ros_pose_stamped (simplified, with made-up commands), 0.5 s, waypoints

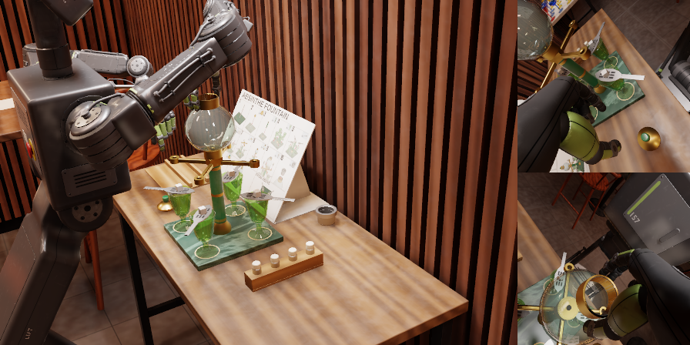R 362 43 393, 1 -1 -100, -92 -40 -1, 67, tips 15 6 124, 24 88 126, 6 88 126, -10 40 66, -21 40 59. L 297 279 214, 0 0 -100, 0 100 0, 30, tips 15 -16 125, 15 -78 126, 7 -44 74, -10 -40 66, -21 -39 60. Base. Camera -186 -1270 858, 42 80 -43, 87 -49 -7
right_pose: {position: {x: 0.3615, y: 0.0429, z: 0.3930}, orientation: {x: 0.837, y: -0.547, z: 0.010, w: 0.002}}
right_gripper: {position: 0.0674}
right_thumb: {thumb_x: 0.0152, thumb_y: 0.0055, thumb_z: 0.1243}
right_index: {index_x: 0.0236, index_y: 0.0879, index_z: 0.1256}
right_middle: {middle_x: 0.0058, middle_y: 0.0879, middle_z: 0.1257}
right_ring: {ring_x: -0.0097, ring_y: 0.0399, ring_z: 0.0658}
right_little: {little_x: -0.0210, little_y: 0.0395, little_z: 0.0592}
left_pose: {position: {x: 0.2970, y: 0.2786, z: 0.2143}, orientation: {x: 0.000, y: -1.000, z: 0.002, w: 0.000}}
left_gripper: {position: 0.0299}
left_thumb: {thumb_x: 0.0148, thumb_y: -0.0159, thumb_z: 0.1247}
left_index: {index_x: 0.0149, index_y: -0.0779, index_z: 0.1256}
left_middle: {middle_x: 0.0066, middle_y: -0.0438, middle_z: 0.0740}
left_ring: {ring_x: -0.0095, ring_y: -0.0401, ring_z: 0.0658}
left_little: {little_x: -0.0213, little_y: -0.0392, little_z: 0.0596}
base: {forward: 0.0000, left: 0.0000, turn_left: 0.000}

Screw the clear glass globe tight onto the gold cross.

right_pose: {position: {x: 0.3633, y: 0.0419, z: 0.3930}, orientation: {x: 0.838, y: -0.546, z: 0.010, w: 0.000}}
right_gripper: {position: 0.0656}
right_thumb: {thumb_x: 0.0152, thumb_y: 0.0082, thumb_z: 0.1243}
right_index: {index_x: 0.0236, index_y: 0.0858, index_z: 0.1256}
right_middle: {middle_x: 0.0058, middle_y: 0.0853, middle_z: 0.1257}
right_ring: {ring_x: -0.0098, ring_y: 0.0398, ring_z: 0.0658}
right_little: {little_x: -0.0207, little_y: 0.0395, little_z: 0.0592}
left_pose: {position: {x: 0.2980, y: 0.2779, z: 0.2142}, orientation: {x: 0.000, y: -1.000, z: -0.001, w: 0.002}}
left_thumb: {thumb_x: 0.0149, thumb_y: -0.0157, thumb_z: 0.1247}
left_index: {index_x: 0.0150, index_y: -0.0779, index_z: 0.1256}
left_middle: {middle_x: 0.0066, middle_y: -0.0438, middle_z: 0.0741}
left_ring: {ring_x: -0.0096, ring_y: -0.0401, ring_z: 0.0654}
left_little: {little_x: -0.0216, little_y: -0.0394, little_z: 0.0583}
base: {forward: -0.0005, left: -0.0003, turn_left: 0.000}
